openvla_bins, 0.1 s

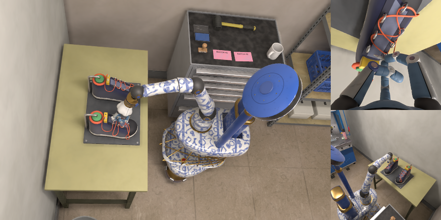R -281 58 1919, -53 61 59, 23 77 -59, 14, tips 0 28 102, 8 1 135, -8 1 135. Base. Camera 1962, 17 -43 -89

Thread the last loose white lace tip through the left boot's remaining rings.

128 128 128 128 128 128 0 128 128 128 128 128 128 128 128 128 128 128 128
